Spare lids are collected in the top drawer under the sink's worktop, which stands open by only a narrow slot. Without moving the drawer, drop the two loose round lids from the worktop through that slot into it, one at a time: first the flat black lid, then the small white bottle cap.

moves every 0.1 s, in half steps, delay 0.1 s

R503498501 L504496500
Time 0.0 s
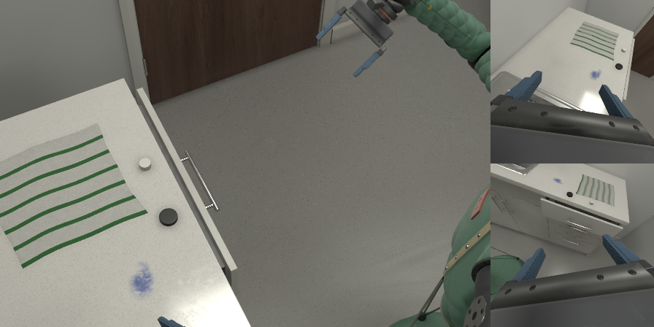C555 R551817543431557455430463561110e669877601 L450811369441558557573507568110e555842257

R494502492499502498500
R478508480498504496493
R457518461495506496500 L502498499
R438526444495510494496e434488512
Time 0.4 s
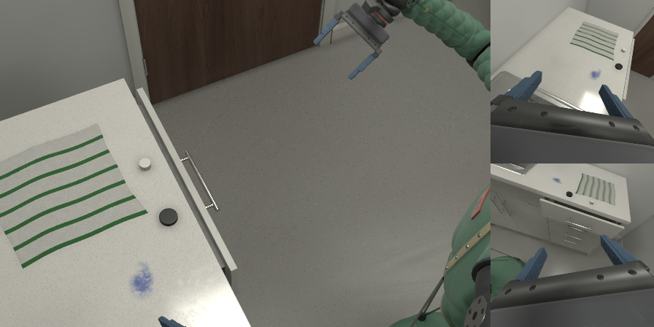C555 R548818541431558456430465562103e667875602 L450811369441558557573507568110e555842257

R426532435494512492500e411496506
R422532432494512492495e394508496
R422532432494512492500e385520483
R425532433494512492496e381530469
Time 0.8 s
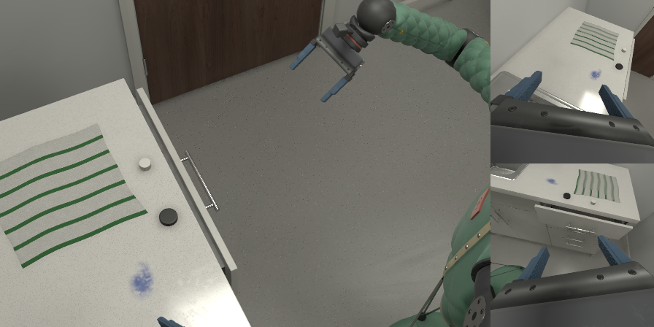C555 R532825527431560459434471569094e651874603 L450811369441558557573507568110e555842257

R424532431494512492500e381534460
R424532431493512490495e383536452 L505496502
R423530434493512490500e387534446
R423532434494512492496
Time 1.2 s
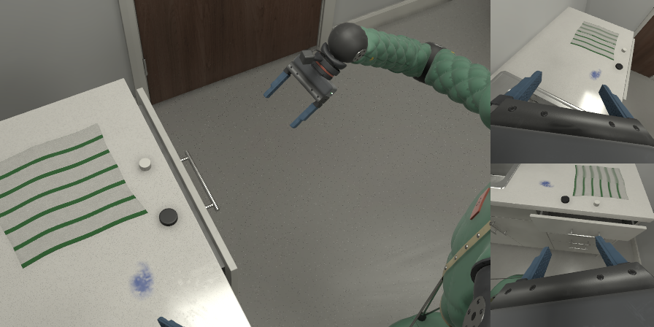C555 R516832513432563462438479576085e628880596 L450811369441558557573507568110e555842257

R422532432494512492500
R425532433494512492495
R425532433494512492500 L504496500
R423532434494512492495
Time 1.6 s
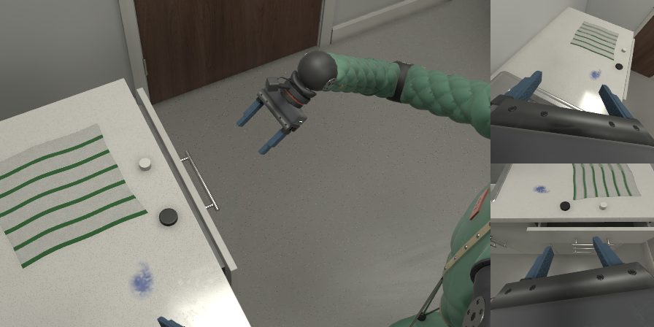C555 R500839499433566465443486581076e607886585 L450811369441558557573507568110e555842257

R423532434493512490500
R424532436493512490497e422522423
R427532437494512492500
R429534440495512494500
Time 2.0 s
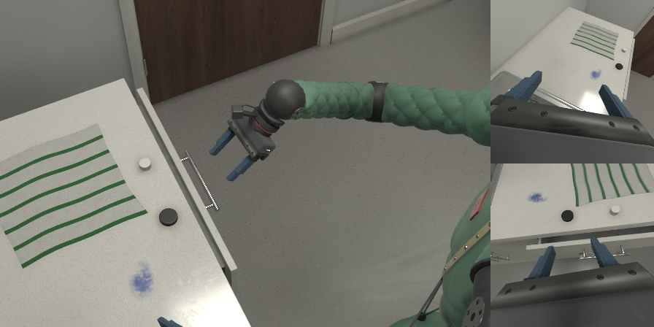C555 R483847485435569467450495586068e591890571 L450811369441558557573507568110e555842257

R437540452495510494500
R442550462495508496500
R456548476
R469538484499502498500
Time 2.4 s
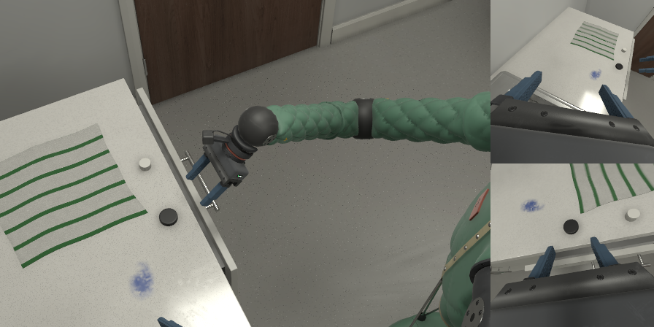C555 R470856475436571469456499590068e581893559 L450811369441558557573507568110e555842257

R484522495499502498500
R495508498
hold
hold
